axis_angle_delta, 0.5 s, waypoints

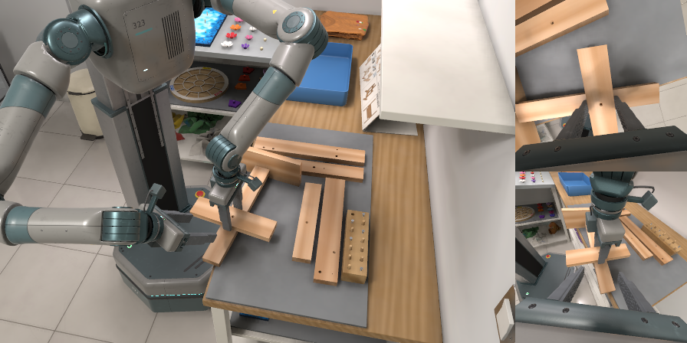R 503 -234 933, 0 71 -70, 100 0 -1, 80. L 491 -108 853, -3 6 -100, 33 -94 -7, 60. Base. Camera 1085 -628 1818, -49 51 -71, 73 68 -1

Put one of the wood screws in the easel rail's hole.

right position: 0.0 0.0 0.0
left position: 0.0 0.0 0.7; rotation: 0.72 0.69 0.03 0.3; gripper: 7.6
base: 0.0 0.0 0.0
